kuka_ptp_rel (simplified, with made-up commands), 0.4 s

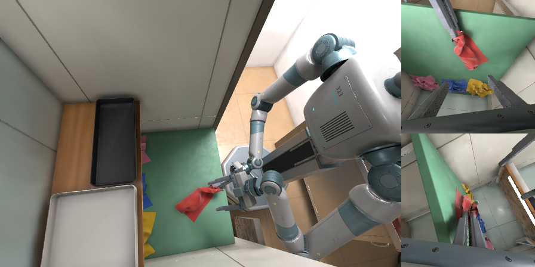R joints 12 10 -80 85 -82 -54 45, 482 134 828, 92 39 -6, 26 -47 84, 4. L joints 18 31 -40 139 7 -103 -115, 519 188 983, 64 0 -77, -20 97 -16, 100. Torso joints 847. Base. Camera 695 259 1850, -16 -38 -91, -98 13 12

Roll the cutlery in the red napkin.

R: PTP_REL {A1 0.21, A2 -0.37, A3 -0.38, A4 -0.10, A5 0.78, A6 -0.38, A7 -13.73}
R: GRIP(1.7)
